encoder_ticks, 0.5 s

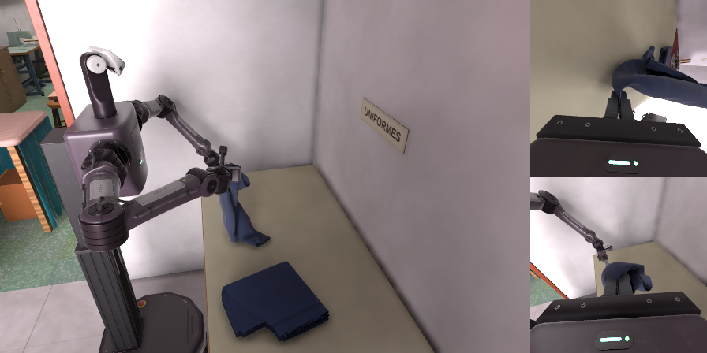R joints 109 82 -113 127 -19 30 77, 443 -96 418, 20 91 -35, 98 -22 0, 3. L joints 62 69 -114 83 -8 42 -57, 435 283 64, 20 -79 -58, 3 -59 81, 3. Torso joints 835. Base. Camera 385 -1174 1033, 15 84 -52, 98 -19 -1
3286,2977,767,3489,1827,2394,2920,3,2756,2838,754,2993,1959,2528,1401,3,835,0,0,2048

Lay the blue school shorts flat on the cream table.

3257,2857,701,3348,1922,2421,2902,4,2739,2824,757,2974,1973,2530,1404,0,835,0,0,2048
